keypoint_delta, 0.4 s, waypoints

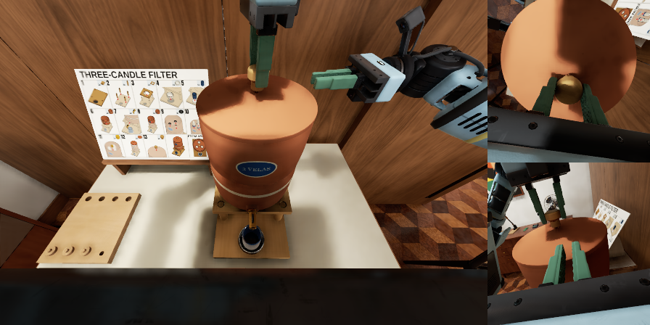R 152 149 334, -100 6 -2, -2 0 100, 12. L 26 123 301, -1 100 0, -18 0 98, 36. Base. Head 0 51. Camera 556, 0 78 63, 100 0 0

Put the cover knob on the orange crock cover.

R500500500 L500505500503501489499500511 B499500500
